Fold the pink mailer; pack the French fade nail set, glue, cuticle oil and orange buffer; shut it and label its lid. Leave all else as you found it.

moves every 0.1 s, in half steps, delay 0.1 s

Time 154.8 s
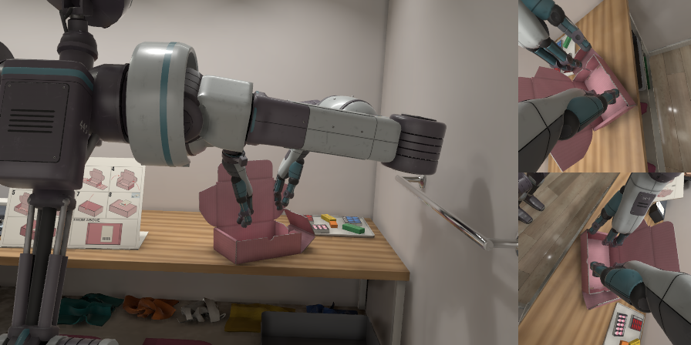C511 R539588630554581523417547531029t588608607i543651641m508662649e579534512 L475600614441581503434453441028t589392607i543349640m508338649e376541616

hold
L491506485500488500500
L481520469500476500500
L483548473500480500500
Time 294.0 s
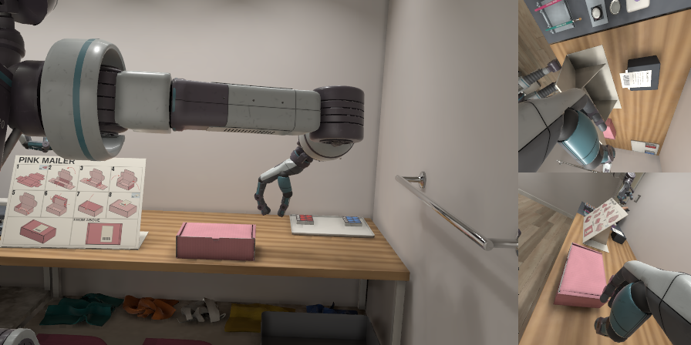C511 R514603638500600500409499542031t521532653i530583655m506583654e541522523 L330560689597511522499413550018t522469654i523415655m508446593e230511588

L500500500
hold
hold
hold
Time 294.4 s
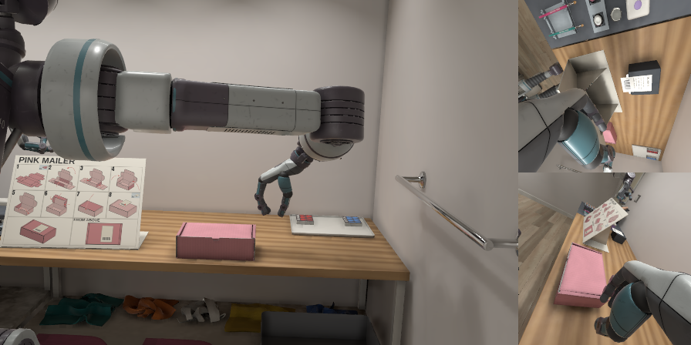C511 R514603638499600500409499542031t521532653i530583655m506583654e541522523 L329560689597513521501413550018t522469654i523415655m508446593e230511588

hold
R498498497
R498496497
hold
R500500500
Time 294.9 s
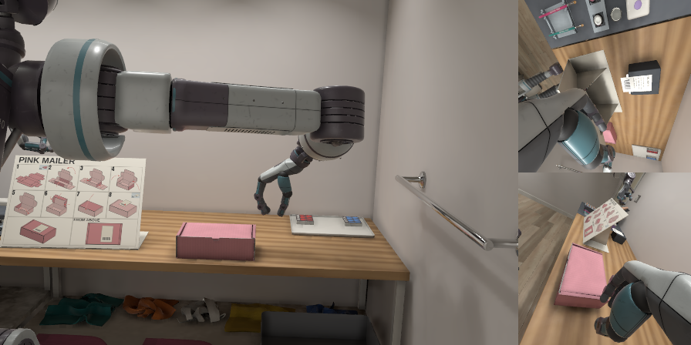C511 R514602638500600501409499542031t521532653i530583655m506583654e541522522 L330560689597513521500413550018t522469654i523415655m508446593e230511588

hold
L500504500
L505530501500502500500
L511566503501504497500
L515596502501504497500e516540518
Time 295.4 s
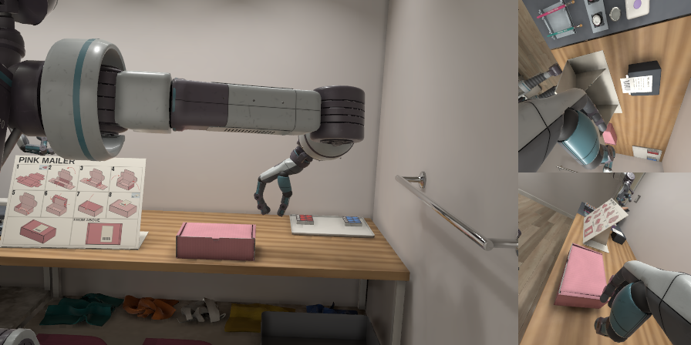C511 R514602638500600501409499542031t521532653i530583655m506583654e541522522 L330564689597513520501413550018t522469654i523415655m508446593e230512588

L515608502499504498500e519542519
L516610500e520546518
L517610497500500500500e518550515
L516604495e516546511
